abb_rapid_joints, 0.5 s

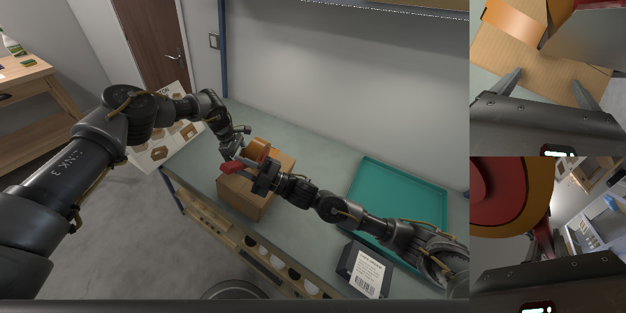R joints 30 37 -63 118 2 4 -10, 465 -5 1149, 39 90 19, -49 37 -79, 22. L joints 88 -1 -117 53 -47 36 44, 595 -30 1000, -18 -44 -88, -92 38 0, 100. Torso joints 881. Base. Head 0 49. Camera 126 0 1573, 65 0 -76, 0 -100 0
T_ROB_R: MoveAbsJ [29.6,37.2,-62.8,118.0,2.4,3.5,-10.1], vmax, fine, tool0;
T_ROB_R: g_MoveTo 22.2;
T_ROB_L: MoveAbsJ [87.6,-1.2,-117.0,52.9,-47.0,35.8,43.5], vmax, fine, tool0;
T_ROB_L: g_MoveTo 100.2;
Set_torso [880.7];
Set_base [0.0,0.0,0.0];
Set_head [-0.1,49.3];

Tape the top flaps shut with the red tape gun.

T_ROB_R: MoveAbsJ [22.4,29.8,-70.4,123.0,5.1,-5.9,-33.3], vmax, fine, tool0;
T_ROB_R: g_MoveTo 0.0;
T_ROB_L: MoveAbsJ [87.1,-1.7,-117.5,51.9,-46.9,36.1,43.3], vmax, fine, tool0;
Set_base [-0.1,0.0,0.0];
